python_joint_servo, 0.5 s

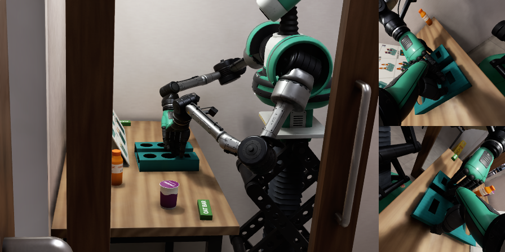R joints 40 53 -57 107 90 -64 -60, 375 -119 38, 0 1 -100, -13 99 1, 82, tips 15 -3 124, 21 93 126, 3 95 125, -12 93 121, -28 93 107. L joints 28 27 -46 113 53 -79 -29, 358 -1 58, 0 8 -100, -11 99 8, 14, tips 15 -32 125, 21 -62 125, 4 -60 125, -12 -62 121, -28 -65 109. Torso joints 298. Base. Camera 466 1771 699, -7 -95 -29, -100 6 6
right.servo_j([0.705, 0.924, -1.002, 1.861, 1.573, -1.117, -1.053])
right.gripper.move(0.082)
right.move_thumb(0.015, -0.003, 0.124)
right.move_index(0.021, 0.093, 0.126)
right.move_middle(0.003, 0.095, 0.125)
right.move_ring(-0.012, 0.093, 0.121)
right.move_little(-0.028, 0.093, 0.107)
left.servo_j([0.488, 0.473, -0.800, 1.978, 0.929, -1.381, -0.511])
left.gripper.move(0.014)
left.move_thumb(0.015, -0.032, 0.125)
left.move_index(0.021, -0.062, 0.125)
left.move_middle(0.004, -0.060, 0.125)
left.move_ring(-0.012, -0.062, 0.121)
left.move_little(-0.028, -0.065, 0.109)
torso.move(0.298)
base.move(0.000, 0.000, 0.000)

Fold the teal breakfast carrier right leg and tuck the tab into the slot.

right.servo_j([0.716, 0.908, -1.015, 1.860, 1.546, -1.127, -1.024])
right.gripper.move(0.066)
right.move_thumb(0.015, 0.008, 0.125)
right.move_index(0.020, 0.090, 0.127)
right.move_middle(0.004, 0.096, 0.125)
right.move_ring(-0.012, 0.091, 0.122)
right.move_little(-0.028, 0.094, 0.108)
left.servo_j([0.487, 0.467, -0.815, 1.957, 0.909, -1.378, -0.513])
left.gripper.move(0.024)
left.move_thumb(0.015, -0.032, 0.124)
left.move_index(0.021, -0.080, 0.128)
left.move_middle(0.004, -0.064, 0.125)
base.move(0.000, 0.000, 0.001)
